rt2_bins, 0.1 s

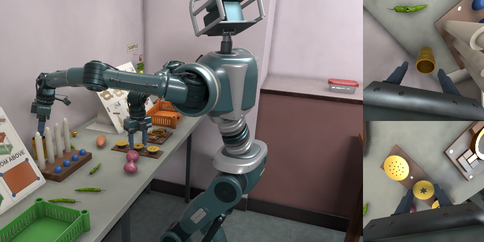R 343 132 34, 0 0 -100, -39 -92 0, 51. L 641 377 111, 16 18 -97, -76 65 -1, 76. Base. Camera -433 1170 642, 45 -82 -36, -87 -49 3

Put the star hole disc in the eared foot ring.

0 128 128 131 128 128 128 161 128 128 128 128 128 128 80 128 128 128
